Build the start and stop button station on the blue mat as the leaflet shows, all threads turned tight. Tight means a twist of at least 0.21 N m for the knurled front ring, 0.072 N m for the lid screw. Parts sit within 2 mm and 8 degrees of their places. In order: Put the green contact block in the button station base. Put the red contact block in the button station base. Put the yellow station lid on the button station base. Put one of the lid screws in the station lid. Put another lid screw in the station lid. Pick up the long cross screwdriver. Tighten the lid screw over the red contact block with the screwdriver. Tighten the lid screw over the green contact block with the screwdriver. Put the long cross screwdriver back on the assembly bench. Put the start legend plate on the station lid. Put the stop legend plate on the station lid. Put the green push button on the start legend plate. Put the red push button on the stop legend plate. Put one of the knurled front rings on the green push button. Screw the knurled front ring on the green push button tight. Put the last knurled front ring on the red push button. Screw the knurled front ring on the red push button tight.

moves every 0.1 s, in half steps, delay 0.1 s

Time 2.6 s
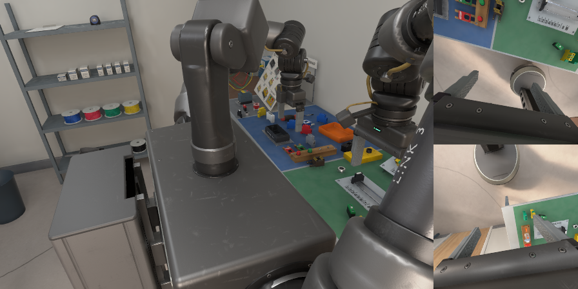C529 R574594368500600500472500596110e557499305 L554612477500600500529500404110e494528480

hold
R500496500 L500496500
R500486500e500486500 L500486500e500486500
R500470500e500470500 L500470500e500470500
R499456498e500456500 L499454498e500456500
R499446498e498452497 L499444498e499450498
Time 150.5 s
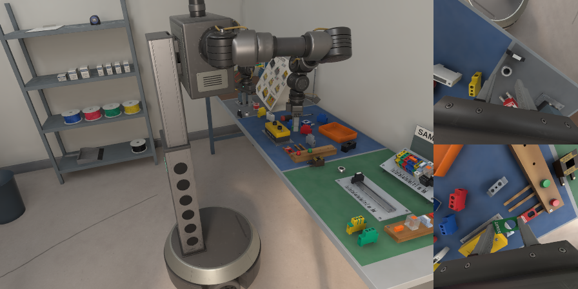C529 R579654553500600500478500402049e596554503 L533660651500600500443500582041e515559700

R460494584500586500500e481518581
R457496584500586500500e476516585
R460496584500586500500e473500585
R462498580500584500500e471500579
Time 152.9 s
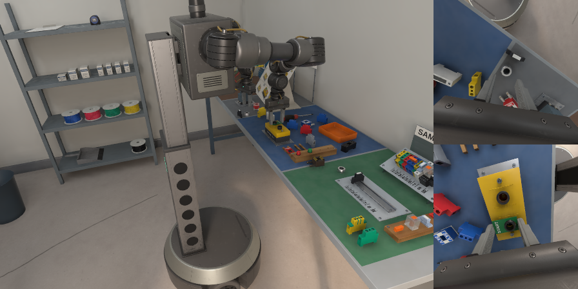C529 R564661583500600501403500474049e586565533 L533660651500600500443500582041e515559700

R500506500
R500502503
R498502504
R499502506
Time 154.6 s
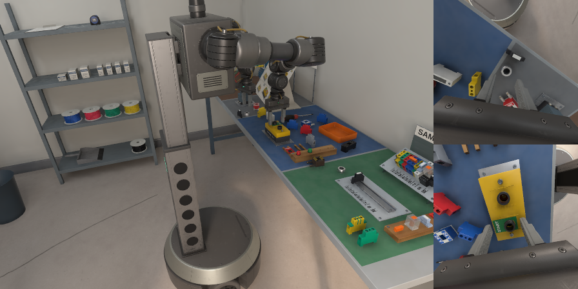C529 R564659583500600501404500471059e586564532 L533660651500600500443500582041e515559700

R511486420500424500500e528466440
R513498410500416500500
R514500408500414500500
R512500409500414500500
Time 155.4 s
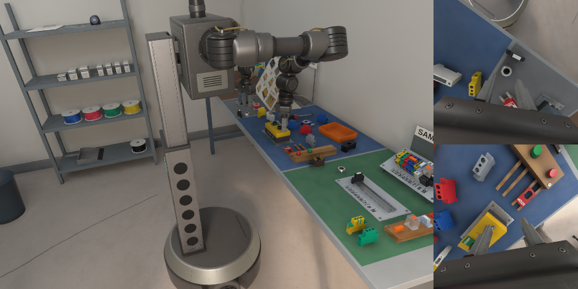C529 R568654551500600501476501403059e595554506 L533660651500600500443500582041e515559700

R509516428500428500500
R504534452498456501500
R503538473498478501500
hold
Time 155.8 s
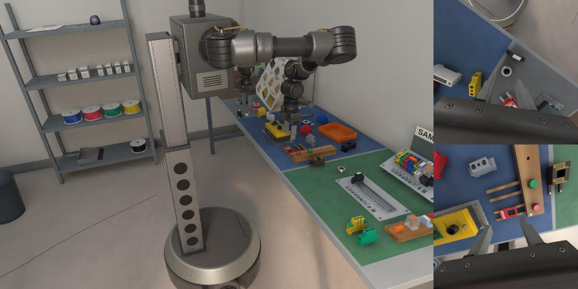C529 R570657537500600500523500403059e596553493 L533660651500600500443500582041e515559700

R502506499
hold
hold
R498524501
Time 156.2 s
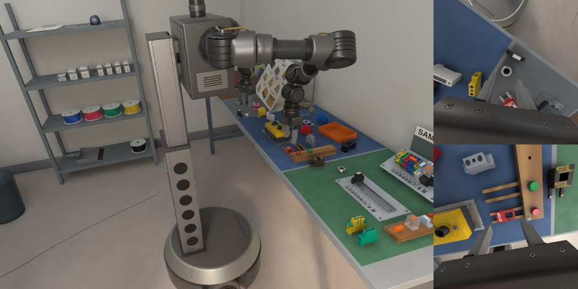C529 R570660536499600500526500403059e596556492 L533660651500600500443500582041e515559700

R498546501
R497562500
R500558500502500499500
R500544500
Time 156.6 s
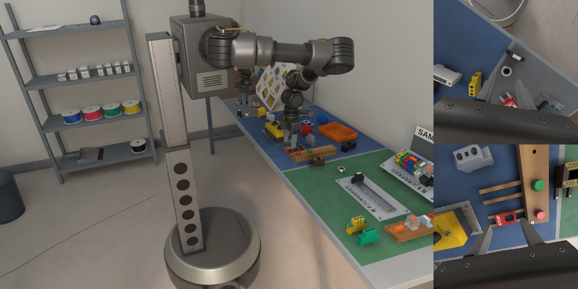C529 R570667536499600500526500403059e596562493 L533660651500600500443500582041e515559700

R500526500
R500512500
hold
hold
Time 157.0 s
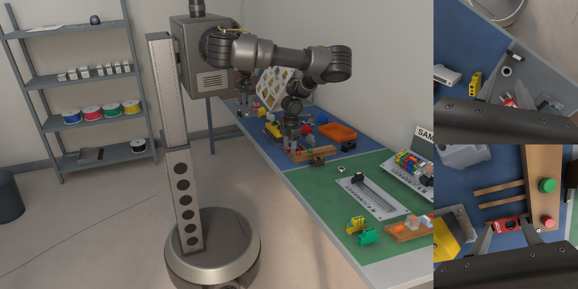C529 R570674536500600500526500403059e595567493 L533660651500600500443500582041e515559700

R500502500500500500460
R500502500500500500460
R499502498500500500460
R499502498500500500490
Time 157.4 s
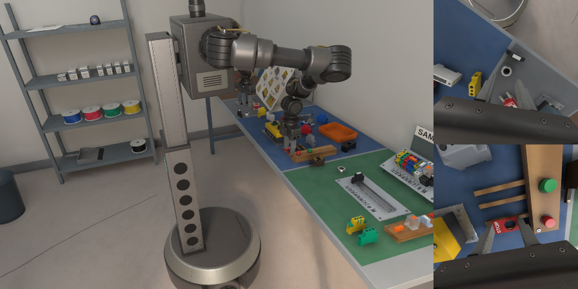C529 R570674536500600500526500403049e595567493 L533660651500600500443500582041e515559700

R499502498500500500490
R499502498500500500490
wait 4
R500468500
R500434500
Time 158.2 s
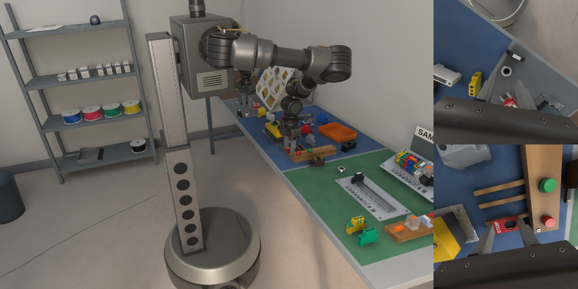C529 R570674536500600500526500403049e595567493 L533660651500600500443500582041e515559700

R500412510
R499416518498506501500
R497436530498532501500
R497460540500560500500
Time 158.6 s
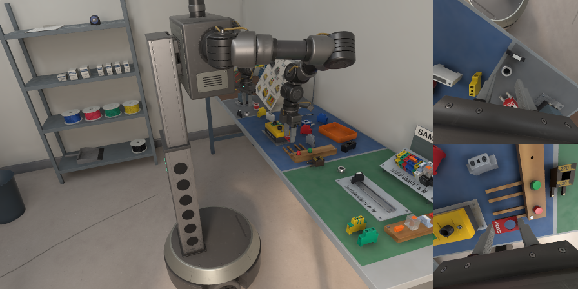C529 R570658538500600500523500403049e596556493 L533660651500600500443500582041e515559700

R496478548500578500500
R497486557500584500500
R496492562500586500500
R493496565500586500500e493506558
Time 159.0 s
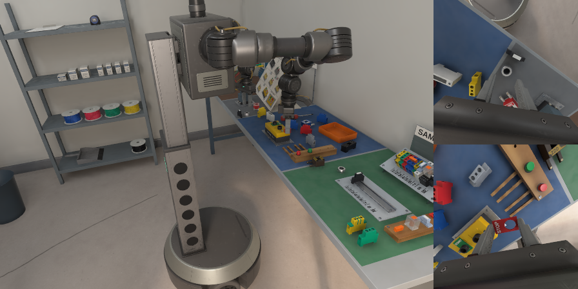C529 R569653548500600500471500404049e596554501 L533660651500600500443500582041e515559700

R493496565500586500500e492504556
R494496566500586500500
R495496564500586500500
R494500559500582500500
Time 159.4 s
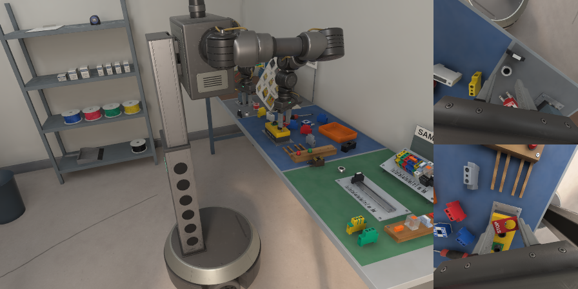C529 R568652561500600500423500436049e594555512 L533660651500600500443500582041e515559700

R496514548502566499500
R498528534502544499500
R499524518500522500500
R500510507500508500500
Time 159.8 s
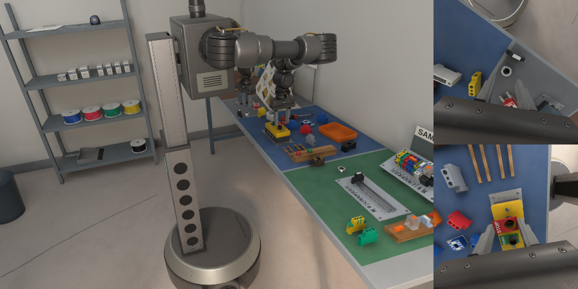C529 R568656570500600500404500472049e592560520 L533660651500600500443500582041e515559700

R500500500500502500500
R499500498
hold
R500504500
R500512500
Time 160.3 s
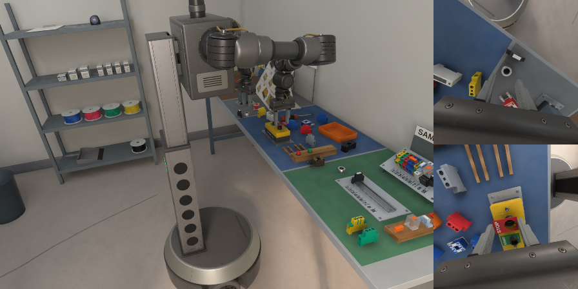C529 R568656570500600500403500474049e591561521 L533660651500600500443500582041e515559700

R500516500
R499516498
R499510498
hold
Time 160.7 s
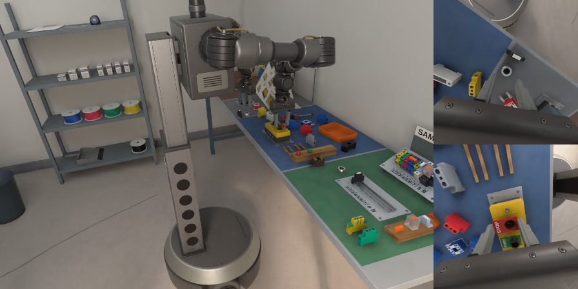C529 R568659570500600500404500474049e591563521 L533660651500600500443500582041e515559700

hold
hold
R500508497
R500516497
R500516497
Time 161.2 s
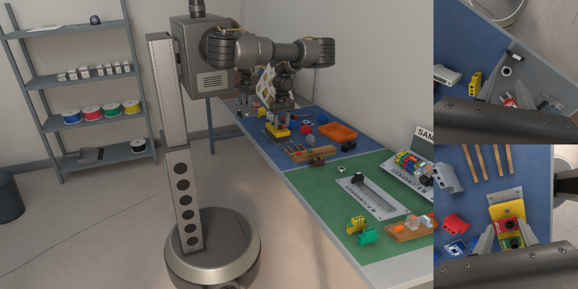C529 R568660570500600500404500474049e591564521 L533660651500600500443500582041e515559700

R500508497500500500500
R500504500
R498502501
R498502504
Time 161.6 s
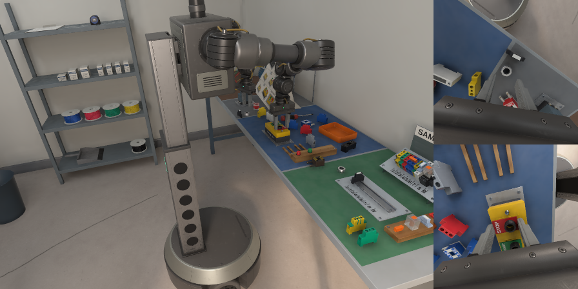C529 R568662570500600500404500474049e591566521 L533660651500600500443500582041e515559700

R499502506
R500502503
R499502498
hold
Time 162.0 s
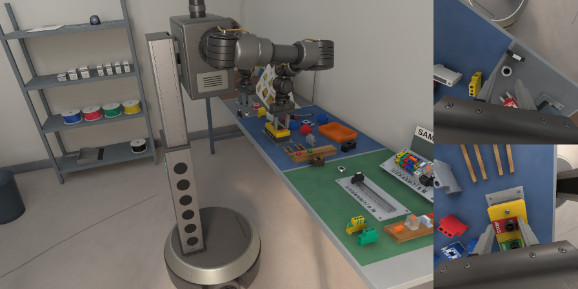C529 R568662570500600500404500474049e590566521 L533660651500600500443500582041e515559700

hold
R502502499500500500510
hold
hold
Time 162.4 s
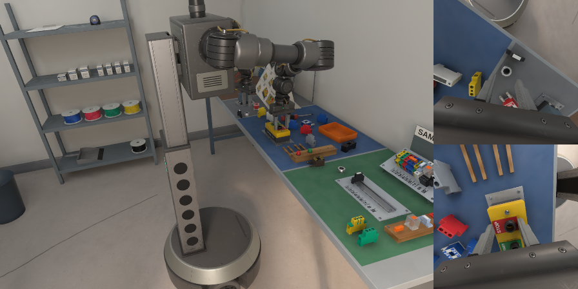C529 R567662570500600500404500474049e590566521 L533660651500600500443500582041e515559700

R497502500
R499486496500500500470e505482496
R502456489
R517444465500498500500
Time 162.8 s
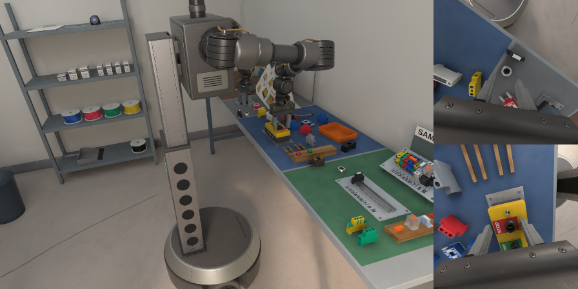C529 R568662570500600500404500474059e591565521 L533660651500600500443500582041e515559700

R532462432500494500500
R545486402500490500500
R550498393500488500500
R549498392500488500500e513482386
